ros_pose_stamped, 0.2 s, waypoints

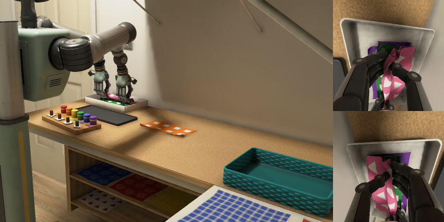R 677 -14 837, 22 -2 -97, -97 7 -22, 0, tips 0 -6 143, 23 13 147, 0 12 147, -23 12 146. L 685 155 838, 23 -2 -97, 97 -7 23, 0, tips 0 6 143, 23 -13 147, 0 -12 147, -23 -12 147. Base. Camera -978 -1274 1373, 82 50 -28, 52 -85 3
right_pose: {position: {x: 0.6774, y: -0.0138, z: 0.8372}, orientation: {x: -0.678, y: 0.726, z: -0.082, w: 0.077}}
right_gripper: {position: 0.0000}
right_thumb: {thumb_x: 0.0000, thumb_y: -0.0057, thumb_z: 0.1425}
right_index: {index_x: 0.0230, index_y: 0.0126, index_z: 0.1466}
right_middle: {middle_x: 0.0000, middle_y: 0.0117, middle_z: 0.1471}
right_ring: {ring_x: -0.0230, ring_y: 0.0125, ring_z: 0.1465}
left_pose: {position: {x: 0.6851, y: 0.1553, z: 0.8384}, orientation: {x: 0.728, y: 0.676, z: 0.077, w: 0.083}}
left_gripper: {position: 0.0000}
left_thumb: {thumb_x: 0.0000, thumb_y: 0.0056, thumb_z: 0.1430}
left_index: {index_x: 0.0230, index_y: -0.0127, index_z: 0.1467}
left_middle: {middle_x: 0.0000, middle_y: -0.0121, middle_z: 0.1472}
left_ring: {ring_x: -0.0230, ring_y: -0.0125, ring_z: 0.1467}
base: {forward: 0.0000, left: 0.0000, turn_left: 0.000}

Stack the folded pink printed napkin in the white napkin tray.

right_pose: {position: {x: 0.6662, y: -0.0128, z: 0.8261}, orientation: {x: -0.680, y: 0.728, z: -0.063, w: 0.060}}
right_thumb: {thumb_x: 0.0000, thumb_y: 0.0010, thumb_z: 0.1392}
right_index: {index_x: 0.0230, index_y: 0.0127, index_z: 0.1465}
right_middle: {middle_x: 0.0000, middle_y: 0.0028, middle_z: 0.1435}
right_ring: {ring_x: -0.0230, ring_y: 0.0126, ring_z: 0.1465}
left_pose: {position: {x: 0.6738, y: 0.1560, z: 0.8272}, orientation: {x: 0.730, y: 0.678, z: 0.060, w: 0.064}}
left_gripper: {position: 0.0002}
left_thumb: {thumb_x: 0.0000, thumb_y: -0.0015, thumb_z: 0.1395}
left_index: {index_x: 0.0230, index_y: -0.0128, index_z: 0.1467}
left_middle: {middle_x: 0.0000, middle_y: -0.0036, middle_z: 0.1441}
left_ring: {ring_x: -0.0230, ring_y: -0.0126, ring_z: 0.1467}
base: {forward: 0.0000, left: -0.0001, turn_left: 0.000}
